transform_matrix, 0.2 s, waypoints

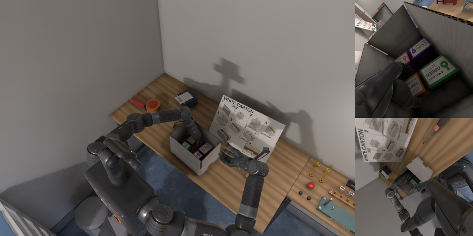R 487 -185 1177, 2 100 7, 18 6 -98, 96, tips 15 -12 123, 21 104 125, 4 106 125, -13 107 122, -28 105 102. L 554 84 875, 0 14 -99, 2 99 14, 66, tips 15 -5 125, 21 -86 125, 4 -86 125, -13 -86 122, -27 -87 110. Base. Camera -134 -522 2273, 42 45 -78, 70 -71 -3
right matrix: 0.984 0.178 0.015 0.487 -0.027 0.062 0.998 -0.185 0.176 -0.982 0.066 1.177; gripper: 0.096; thumb: 0.015 -0.012 0.123; index: 0.021 0.104 0.125; middle: 0.004 0.106 0.125; ring: -0.013 0.107 0.122; little: -0.028 0.105 0.102
left matrix: -1.000 0.017 0.000 0.554 0.017 0.990 0.140 0.084 0.003 0.140 -0.990 0.875; gripper: 0.066; thumb: 0.015 -0.005 0.125; index: 0.021 -0.086 0.125; middle: 0.004 -0.086 0.125; ring: -0.013 -0.086 0.122; little: -0.027 -0.087 0.110
base: 0.000 0.000 0.000

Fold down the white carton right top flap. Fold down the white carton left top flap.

right matrix: 0.984 0.178 0.015 0.487 -0.027 0.063 0.998 -0.185 0.177 -0.982 0.067 1.177; index: 0.021 0.106 0.125; ring: -0.013 0.106 0.122
left matrix: -1.000 0.025 0.004 0.551 0.025 0.990 0.138 0.080 0.000 0.138 -0.990 0.911; gripper: 0.069; index: 0.021 -0.089 0.125; middle: 0.004 -0.089 0.125; ring: -0.013 -0.089 0.121; little: -0.027 -0.091 0.108
